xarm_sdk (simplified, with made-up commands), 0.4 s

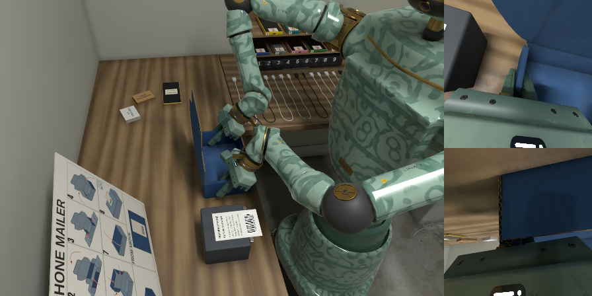R 459 -292 28, 66 -14 -74, 15 99 -5, 13. L 505 -86 28, 57 -7 -82, -17 -99 -3, 15. Base. Camera 717 423 766, -27 -65 -71, -93 36 3
right.set_servo_cartesian([458.8, -291.7, 28.4, -175.9, 41.9, 174.2])
right.set_gripper_position(103)
left.set_servo_cartesian([505.1, -85.8, 28.4, -177.6, -34.8, -10.9])
left.set_gripper_position(115)
base.move(0.0, 0.0, 0.0)

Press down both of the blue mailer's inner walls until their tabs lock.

right.set_servo_cartesian([460.3, -297.1, 26.5, -174.9, 44.1, 174.5])
right.set_gripper_position(101)
left.set_servo_cartesian([508.4, -81.2, 24.3, -177.1, -37.5, -11.6])
left.set_gripper_position(93)
base.move(0.1, -0.2, 0.0)
